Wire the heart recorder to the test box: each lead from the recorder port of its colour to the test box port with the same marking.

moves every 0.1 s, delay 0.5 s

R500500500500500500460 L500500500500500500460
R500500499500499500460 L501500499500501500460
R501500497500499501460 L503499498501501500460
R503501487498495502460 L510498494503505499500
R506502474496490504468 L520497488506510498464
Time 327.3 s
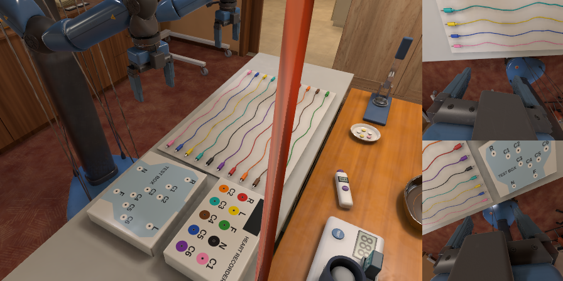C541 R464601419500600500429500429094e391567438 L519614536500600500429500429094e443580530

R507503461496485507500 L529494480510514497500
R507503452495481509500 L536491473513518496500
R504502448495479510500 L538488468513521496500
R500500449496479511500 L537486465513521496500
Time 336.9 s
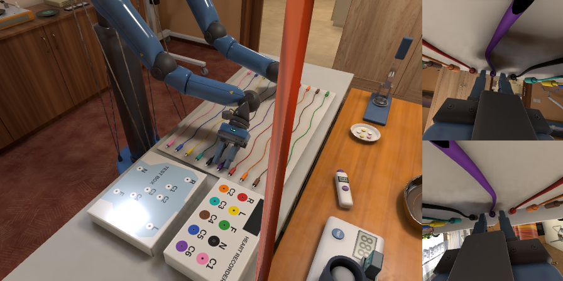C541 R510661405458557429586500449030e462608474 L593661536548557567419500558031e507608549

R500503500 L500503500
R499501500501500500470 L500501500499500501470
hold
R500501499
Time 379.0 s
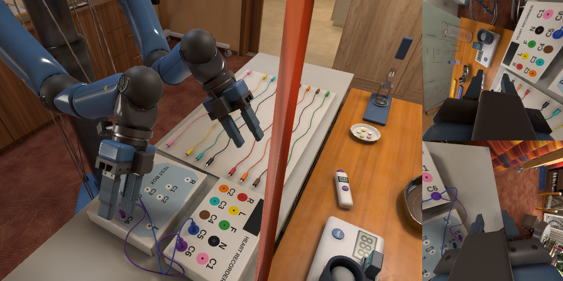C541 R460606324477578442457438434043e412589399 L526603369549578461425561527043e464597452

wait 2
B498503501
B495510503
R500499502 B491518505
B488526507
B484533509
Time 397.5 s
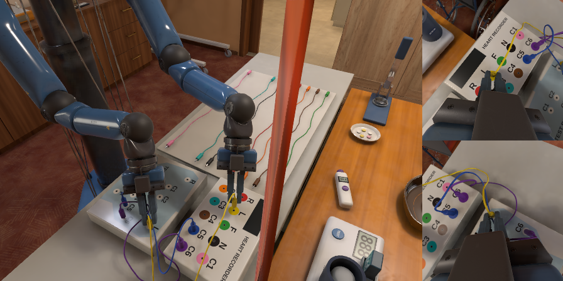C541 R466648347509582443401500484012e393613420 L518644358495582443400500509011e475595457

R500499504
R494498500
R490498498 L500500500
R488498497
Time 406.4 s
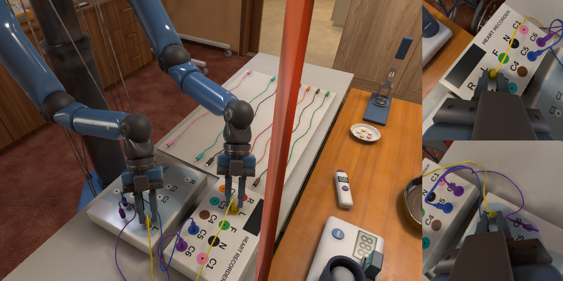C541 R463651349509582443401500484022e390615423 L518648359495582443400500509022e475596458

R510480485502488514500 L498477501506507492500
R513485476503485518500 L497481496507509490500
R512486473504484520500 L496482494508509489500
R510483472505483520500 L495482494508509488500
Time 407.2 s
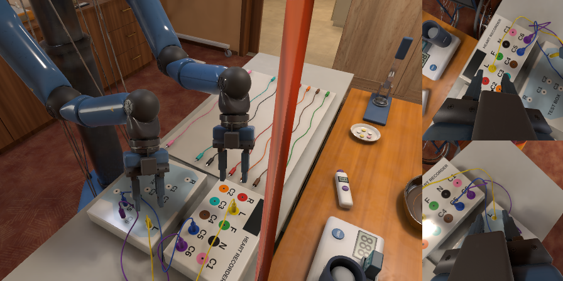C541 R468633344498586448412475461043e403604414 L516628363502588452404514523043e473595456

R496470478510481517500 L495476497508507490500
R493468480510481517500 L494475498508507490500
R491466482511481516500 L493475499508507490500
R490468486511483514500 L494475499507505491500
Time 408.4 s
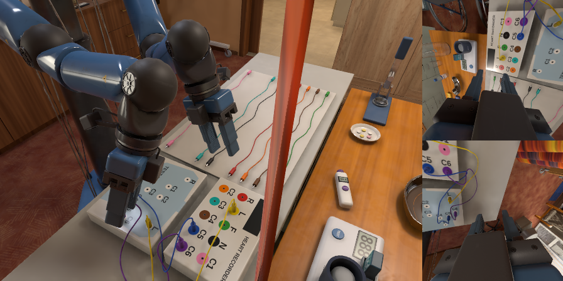C541 R464600319468590470489465407043e421554388 L510601359529593477427537558043e466580440

hold
hold
R500499501
hold
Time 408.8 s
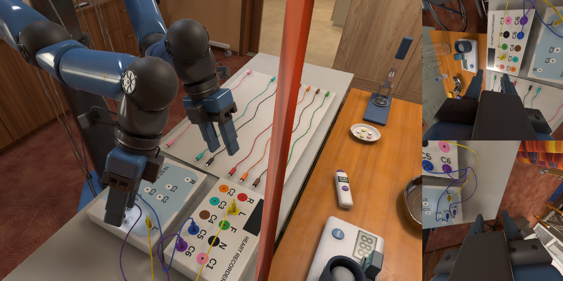C541 R464600319467590470490465407043e421553388 L511601359529593477427537558043e466580440

hold
hold
B500504503
B500513511
B499525521
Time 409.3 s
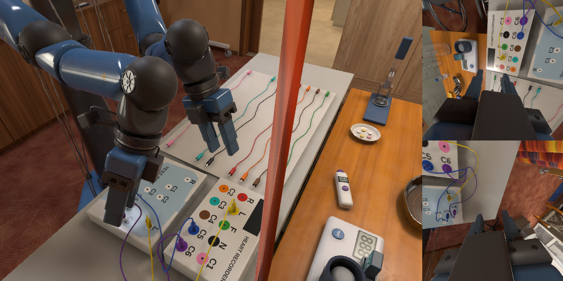C541 R464599320468590470490465407043e421554388 L511601359529593477427537557043e466580440

B499537530
B498547538
B498555544
R503498504 B497558547
B497559548
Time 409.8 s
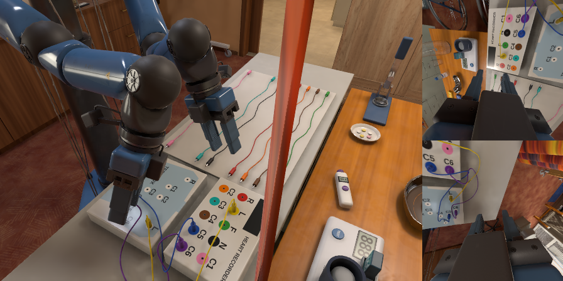C541 R469600323469590470491466406043e429554392 L515600363530593478426537556043e471580446

B497556546
B497552543
B498544538
B499535530
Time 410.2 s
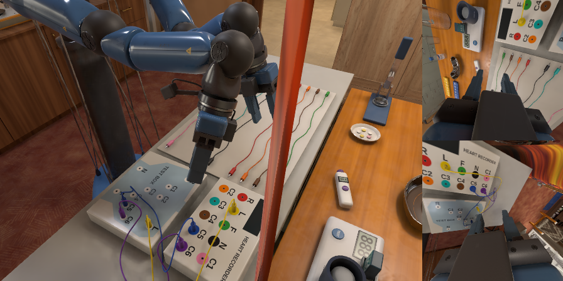C541 R512600355473590465505465406043e459553416 L552601402533593482419537545043e494580474

B499524521
B500513511
hold
hold
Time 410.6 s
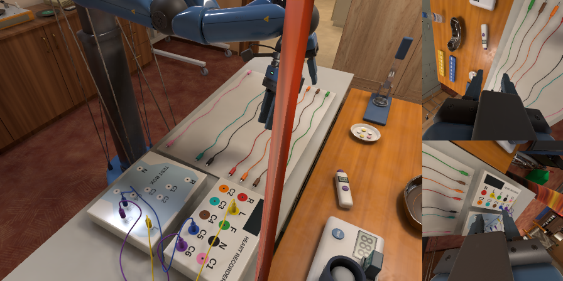C541 R543599387477590462516465408043e485553443 L577601438534593486414537535043e512580505

hold
hold
hold
hold
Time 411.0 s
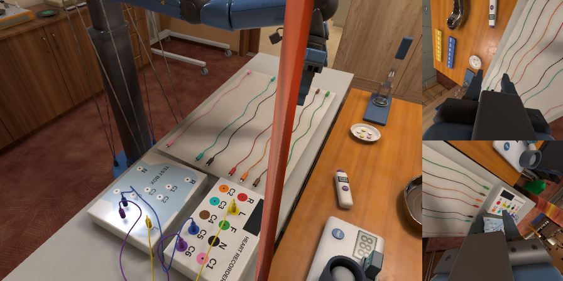C541 R556599403479589461521465409043e493553452 L586601455535593488412537530043e517580516

hold
hold
hold
hold
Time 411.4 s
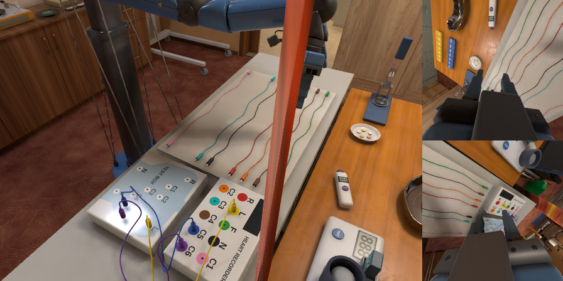C541 R555600400479590461521465408043e492553451 L585601453535593488412537530043e517580515

R500501501 L500501501
R500506502e500507500 L500506501e500507500
R500513501e500514500 L500513501e500514500
R500519500e500519500 L500519500e500519500
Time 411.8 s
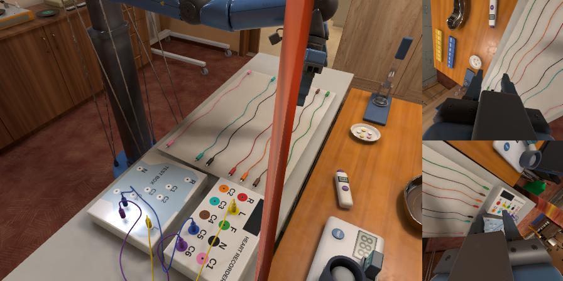C541 R555599401479590461521465409043e493553452 L586601454535593488412537530043e517580515

R500523499e500521500 L500523499e500522501
R500527499e500522500 L500527500e499524501
R500523500e500522500 L500524500e500522501
R500519501e500521500 L500519501e500520500
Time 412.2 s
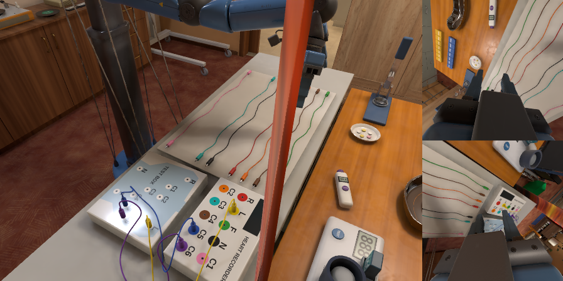C541 R555603402479590461521465409043e492556451 L586604454535593488412537530043e517583515

R500519501e500520500 L499518501e500520500
R499520500e500520500 L499519500e500520500
R499519500e500520500 L500520500e500520500
R500519500e500520500 L500519500e500520500
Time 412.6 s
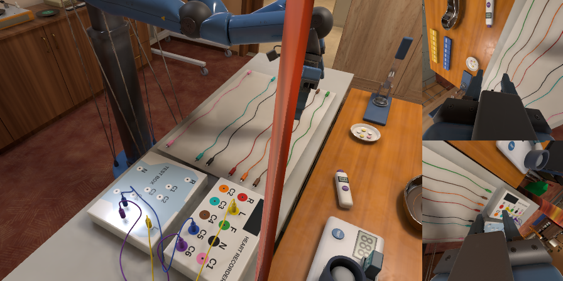C541 R555614401479590461521465409043e492566451 L586615454535593488412537530043e517593515

R500520500e500520500 L500520500e500521500
R500520500e500521500 L500520500e500520500
R500519500e500520500 L499519500e500520500
R500520500e500520500 L499519500e500521500
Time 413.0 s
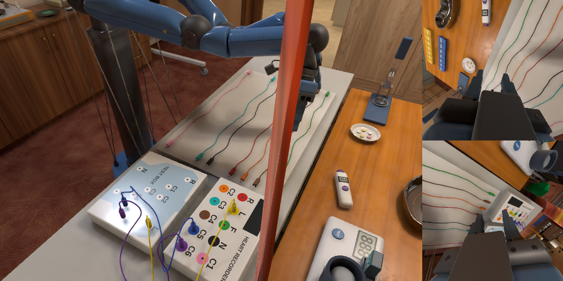C541 R555622401479590461521465409043e492575451 L586623454535593488412537530043e517602515

R500517500e500521500 L500517500e501520499
R499512500e500518500 L500512500e501516499
L500505501
hold
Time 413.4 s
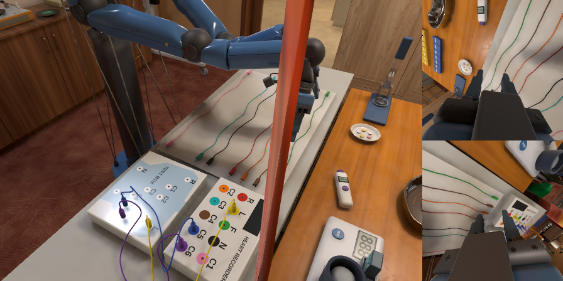C541 R555631401479590461521465409043e492584451 L586633454535593488412537530043e517611515

hold
hold
hold
R500502500500499501500 L502502502501500500500
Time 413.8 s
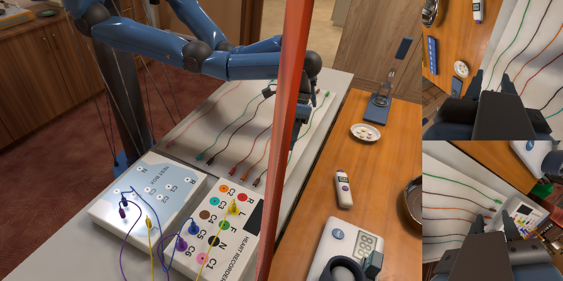C541 R555637401479590461521465409043e492591451 L586638454535593488412537530043e517617515

R499503499499497502500 L505504506502500499500
R496507495498493504500 L513508517507500496500
R493512492496488507500 L522513530512501494500
R491516489495483511500 L529518541516502494500
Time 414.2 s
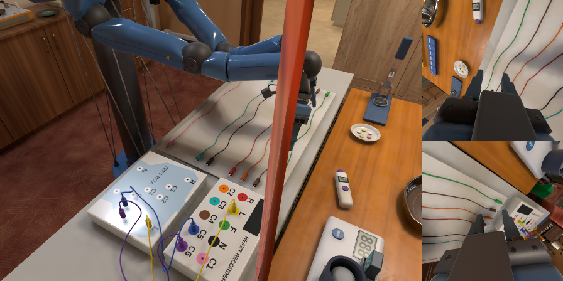C541 R555637401479590461521465409043e492591451 L586638454535593488412537530043e517617515

R489518488495481514500 L532520547519502493500
R487517487494480515500 L532518551522502493500
R485516488494480516500 L530516554523503494500
R484515489494481517500 L526513555524504495500
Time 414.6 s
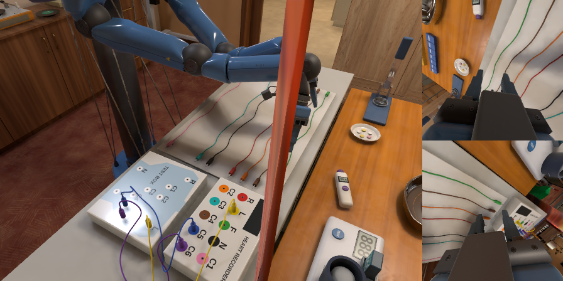C541 R553640399478587456533464413043e491596452 L592642461540592498414538535043e518618517

R484514490494481518500 L524512555525504496500
R483512492495482519500 L522509554525504498500
R483510493495483520500 L519507551525504499500
R484508494495486518500 L515504545523504500500
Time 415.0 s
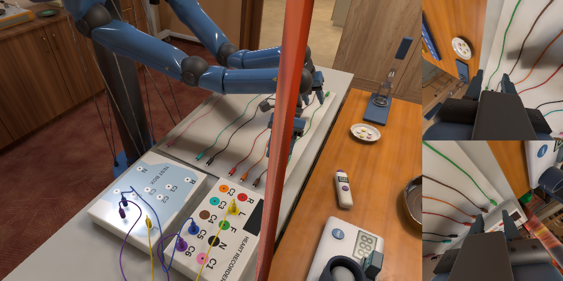C541 R548648394475577442565469430043e488608454 L606650484549584524419533549043e521621522

R486506495496489515500 L511503536519503500500
R491504497498493510500 L506501522512502500500
R496502499499497504500 L503500510505501500500
R499500500500499501500 L501499503502500500500
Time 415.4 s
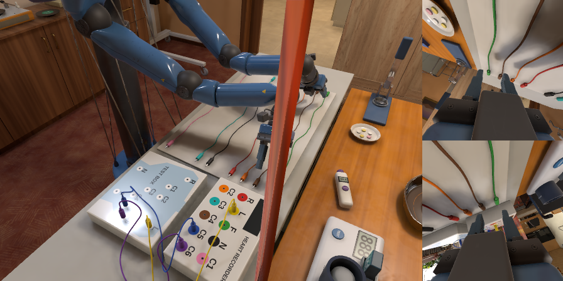C541 R542653390472566431586484451043e482621457 L615654505553571547424516562043e522625528

L500500501
R500500500500500500500
hold
hold
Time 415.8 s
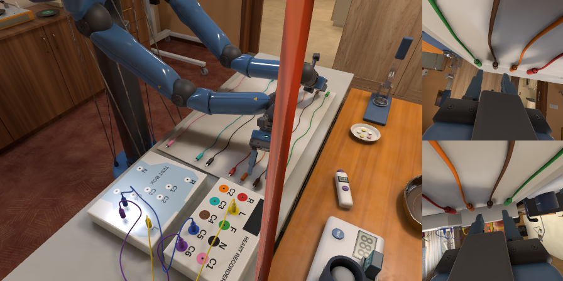C541 R537655388471558424593500464043e478627459 L619655518555558560426500568043e523626531

hold
hold
R500499501 L500499501
hold
L500500501
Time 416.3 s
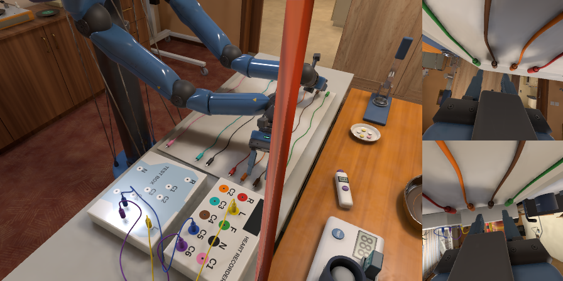C541 R537655388471557423594500465043e478627459 L619655518555557561426500568043e523626530

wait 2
R500502500500500500488 L500502501500500500488
R501506499 L501505501
R501510499 L501510501
R500512500 L501513501
R500511500 L501511500499500500500
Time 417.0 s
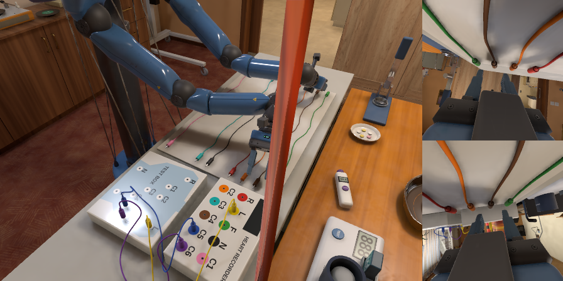C541 R537655388471557423594500465043e478627459 L619655519555557561426500568043e523626531

R500507500 L500506500
R500502500 L499502500
hold
hold
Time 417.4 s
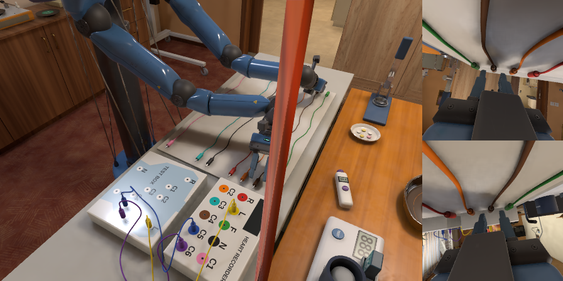C541 R537660388471557423594500465031e478626459 L620660519555557561426500567031e523626531

R500501500500499500470 L501501500500500500469
hold
L500501500
hold
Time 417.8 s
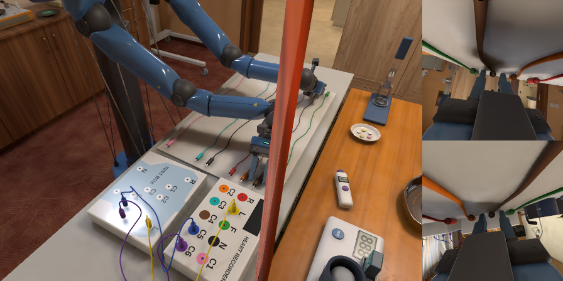C541 R537661388471557423594500465031e478626459 L620661519555558560426500567031e523626531

hold
hold
hold
hold
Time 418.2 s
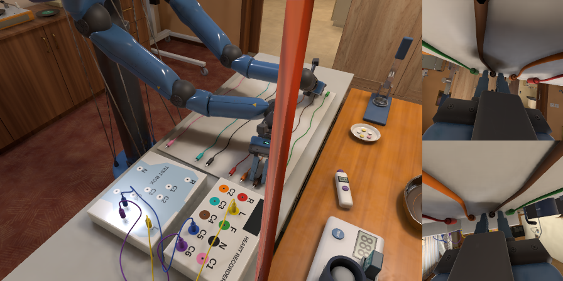C541 R537661388472557423594500466012e478627459 L620661519555558560426500567012e523626531

R500499500 L500499499
R501495501 L499495498
R504485505 L497484494
R506474509500501499500 L495474491
R506469510500503495500 L495471487497499499500
R507472509500505491500 L498475483493499498500
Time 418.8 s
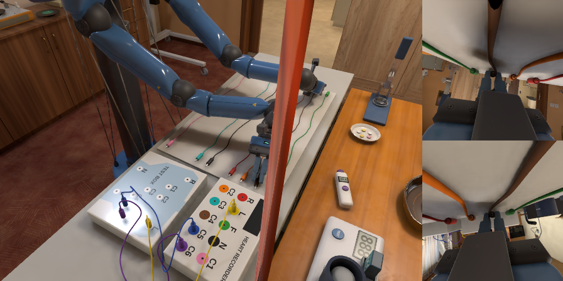C541 R537661388472557423594500466012e478627459 L620661519555558560426500567012e523626531

R508480507501508486500 L504484477487498497500
R508486504501510480500 L508492474483498496500
R507489503502512477500 L510496472481497497500
R507490504502513476500 L509497471479497497500
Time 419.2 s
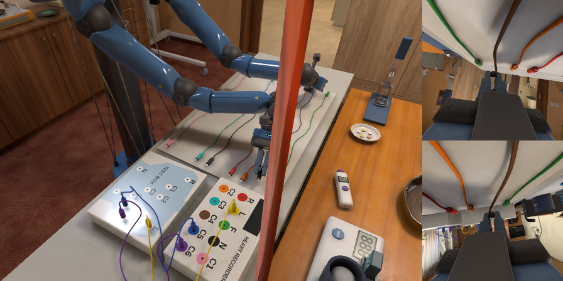C541 R540650392473559424593495463012e480625460 L618650514555559559426503567012e523625529

R508489504502513476500 L508495470478497497500
R508489504503513476500 L507493470478496497500
R508488504504514477500 L507491470479495498500
R508487504505514477500 L506490469478494499500
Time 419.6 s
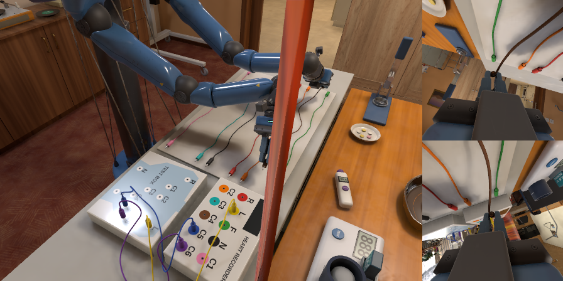C541 R543644394479567428583473450012e481623459 L621647504556568547424521562012e526618526

R508486505505514477500 L504489468477494500500
R507485506505514478500 L503487468478494501500
R508483506506514478500 L503484467478493501500
R508482506507514477500 L502482467477493502500
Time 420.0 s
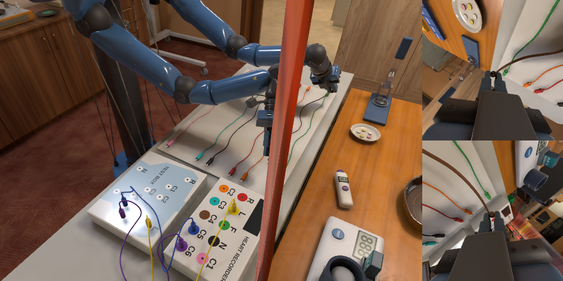C541 R546639396491575435556450434012e481622458 L625644490557578526422542546012e529612524

R507482507507514478500 L500480468476493503500
R507482508508515478500 L500478468476492504500
R507480508509515478500 L499475468477491505500
R506479508510514479500 L498473468477491506500
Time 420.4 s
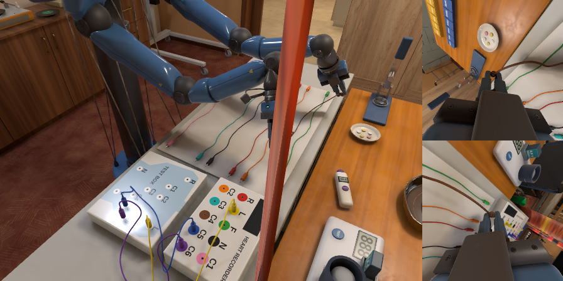C541 R550633398505581442521442421012e480622456 L626639476555584504418553521012e532603522

R506478509510514479500 L497471468476492507500
R505477510511514479500 L497469469476492508500
R504476510512513480500 L496466471476491509500
R503477510512512481500 L495465473476491509500
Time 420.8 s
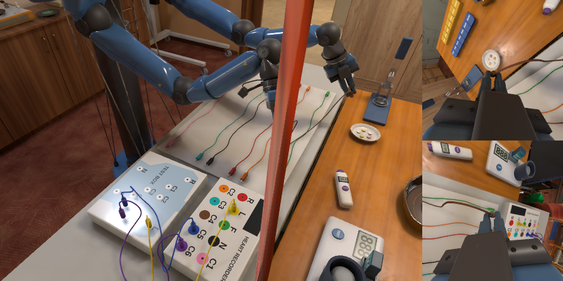C541 R554624402523583450479454414012e480622455 L626628460550584478413548487012e534595521

R503479510511511484500 L496469476479492509500
R502483509510509487500 L497473481483494508500
R501488505506506491500 L498481488489496505500
R500495502503503496500 L499492495495498502500
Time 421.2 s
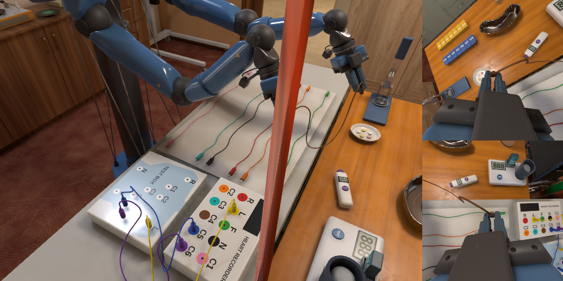C541 R556613406539582458450480416012e480621453 L625614446544577454412527461012e536586520

R500499501 L499497498
hold
hold
hold
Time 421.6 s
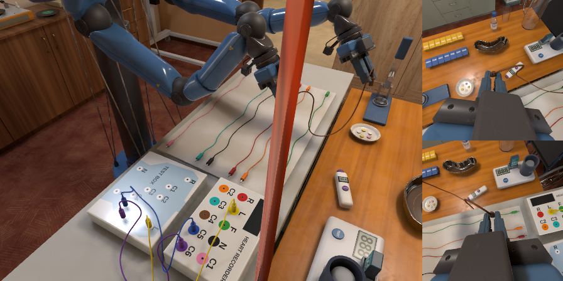C541 R557607409548579462439500421012e480621452 L623604439541570442414509450012e537581520

hold
B500500496
B498499487
B497498475
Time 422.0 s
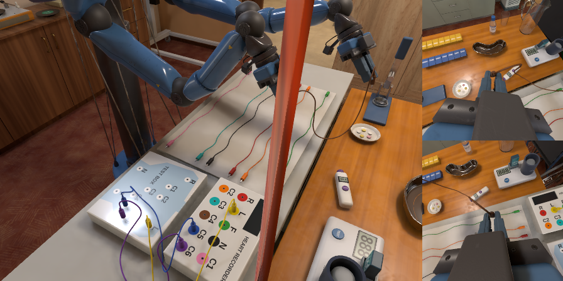C541 R557607409548579462438500421012e480620452 L623604439541570441414508449012e537581520

R498499499500500499500 B495496463
L498498499500500500500 B494495452
B493494443
B492494436
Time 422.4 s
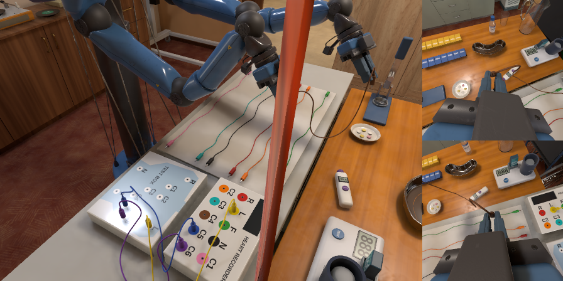C541 R555607407547579461437500422012e478620451 L622604436540570441413508451012e536581518

L499499500 B491493430
B490493426
B490493424
B490493425
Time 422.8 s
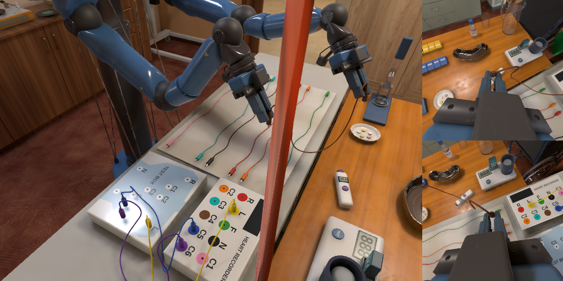C541 R531607389542579455427500432012e462621443 L602604408531570436407508464012e529581501

B491493427
B492493431
B492494436
B493495445
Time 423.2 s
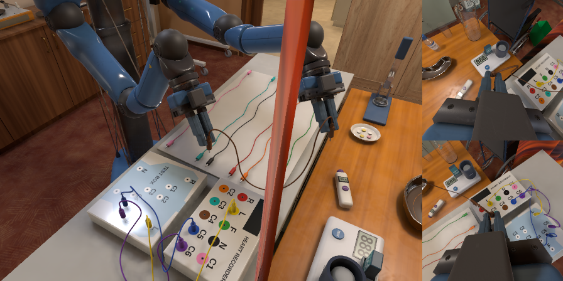C541 R484607365529579446412500453012e434621436 L557604366514570430401508488012e513581478

B494496454
B496496465
B497497475
B499499487
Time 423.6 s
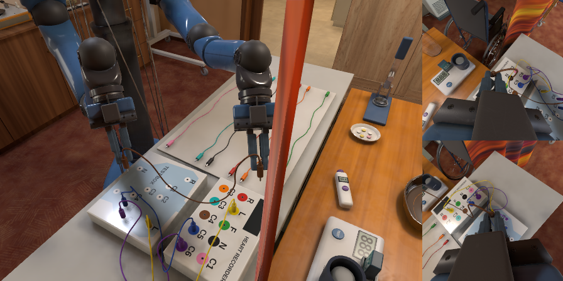C541 R442607355518579441404501472012e407621435 L513604341499570429401508509012e493581459

hold
hold
hold
hold
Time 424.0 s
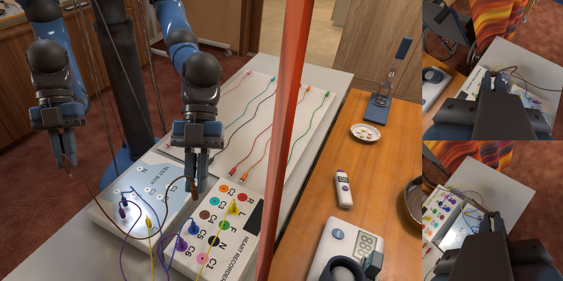C541 R422607354512579439402501481012e393621437 L491604332493570429402508519012e480581450

hold
hold
hold
hold
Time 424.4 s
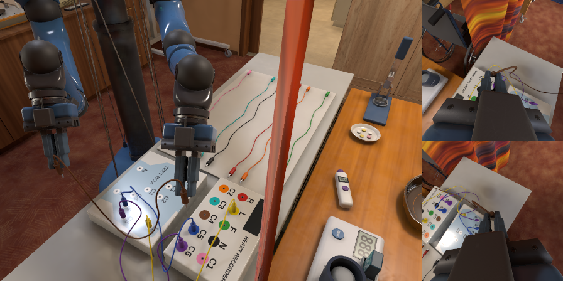C541 R422607354512579439402500482012e392621437 L492604332492570429402508519012e480581450

R502502500 L500502501
R504506498 L498507503502500500500
R509518495502499501500 L496520508505501501500
R516530494503499501500 L495532513508502502500
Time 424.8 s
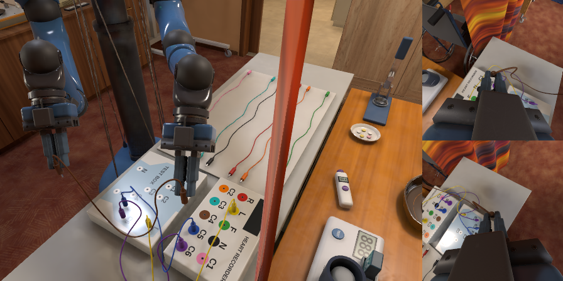C541 R422607354512579439402500482012e392621437 L491604332492570429402508519012e480581450

R522534499503499501500 L498537517509502502500
R525532507502499500500 L502533520509502502500
R525524520501499500500 L509523524507502502500
R524514531 L514513526504501501500
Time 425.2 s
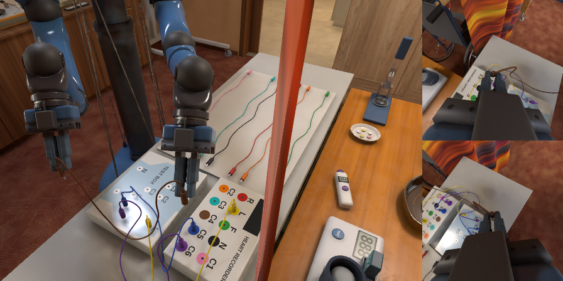C541 R424611352511580441402500481012e392621437 L490608334491572431402507520012e480583450

R523509536 L516509528502501501500
R520509535 L516509528502501500500
R515513527501500500500 L512513522502501500500
R509517519 L508517516
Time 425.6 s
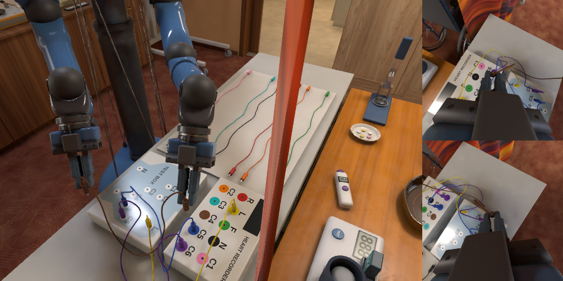C541 R434625355512582443402500480012e396626443 L492622342487580441403502523012e481594453

R504519510 L504519508501500500500
R501518503 L501518503
R500511500 L500512501
R500506500 L500505500
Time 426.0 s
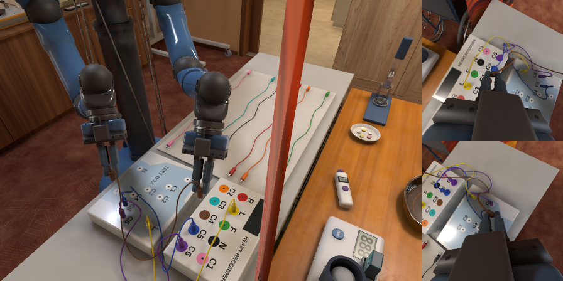C541 R443630371512582444402500480012e399633452 L499628354486582444403500524012e485607458

L500501500
hold
hold
hold
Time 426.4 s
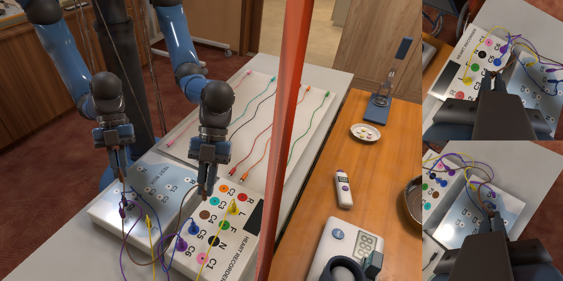C541 R444637372512582444402500480012e398637455 L499634356486582444403500524012e485612461

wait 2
R499499501
L499500500
R499499500
hold
L500499500
hold
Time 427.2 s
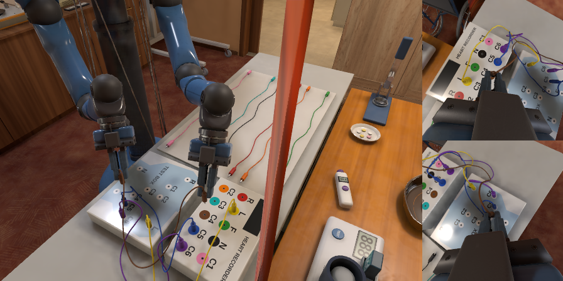C541 R444637372512582444402500480012e398637456 L499635356486582444403500524012e485612461

R500500501
R499502500 L500502500
R499505500 L500505500
R499511500 L499510500
